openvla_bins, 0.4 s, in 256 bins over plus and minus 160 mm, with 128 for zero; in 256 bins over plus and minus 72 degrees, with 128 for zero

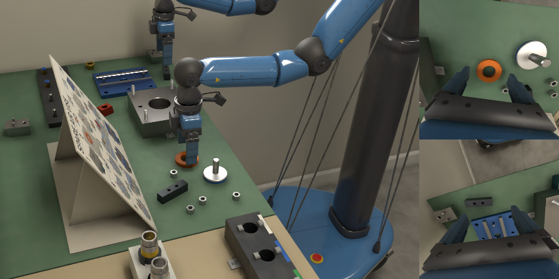R -148 -279 1702, -4 82 58, 27 56 -78, 94. L -58 25 1367, -4 82 58, 26 57 -78, 84. Base. Camera 1711, 4 -82 -58

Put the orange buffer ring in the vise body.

128 128 128 128 128 128 255 128 129 128 128 128 128 228 128 128 128
